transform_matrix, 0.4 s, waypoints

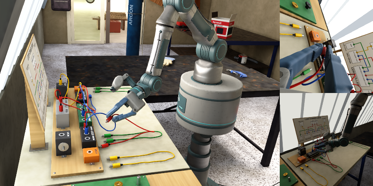R 579 396 133, 73 57 -37, 65 -44 62, 12. Base. Camera 630 1396 655, -15 -91 -38, -99 13 7
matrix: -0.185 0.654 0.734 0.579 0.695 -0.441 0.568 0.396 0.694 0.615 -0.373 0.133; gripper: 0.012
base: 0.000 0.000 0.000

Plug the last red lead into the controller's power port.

matrix: -0.628 0.517 0.582 0.605 0.670 -0.022 0.742 0.331 0.397 0.856 -0.332 0.176; gripper: 0.000
